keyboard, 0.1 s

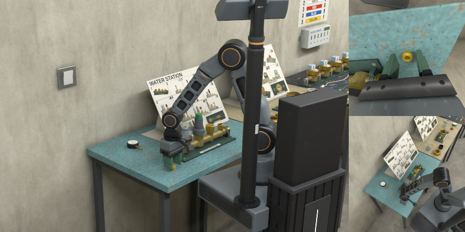R -6 853 1781, 0 100 0, -63 0 -78, 42. Camera 885, 0 35 94, 100 0 0

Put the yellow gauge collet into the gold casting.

> f2 x23
